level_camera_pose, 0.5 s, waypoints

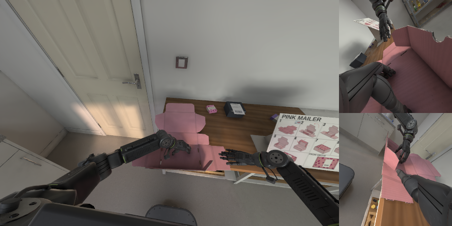R 355 638 218, -2 100 1, -86 -2 50, 24, tips 47 87 62, 22 118 84, 3 129 86, -14 119 85, -34 104 70. L 71 667 297, 3 100 1, -99 3 -14, 81, tips 13 11 102, 18 -88 105, 3 -90 105, -10 -90 102, -23 -87 87. Base. Head 7 46. Camera 1539, 0 72 69, 100 0 0
R589660304498600501414498550024t500500500i500500500m500500500r500500500l500500500 L518667324503600501401503486081t500500500i500500500m500500500r500500500l500500500 B500500500 E500500

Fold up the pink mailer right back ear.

R595668335479597514420474554024i500502497m500499500r500502497 L517668324503600500401503487072t501495501i500499500m501507502l500499499
